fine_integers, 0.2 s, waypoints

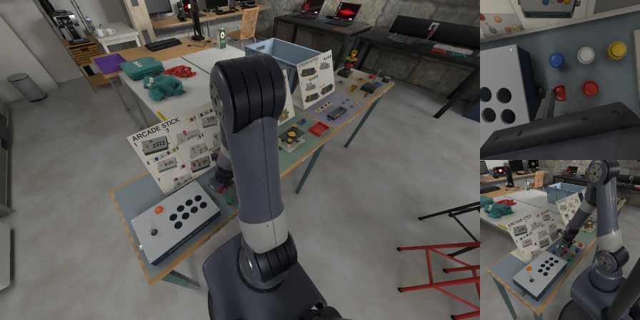R 398 -13 52, 28 9 -95, 30 -95 0, 23. Camera 8 114 711, 55 -33 -77, -51 -86 0
39824,-1297,5165,-30254,-4720,-4595,2307

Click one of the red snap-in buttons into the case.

39752,-1331,9029,-30271,-4708,-4623,1603
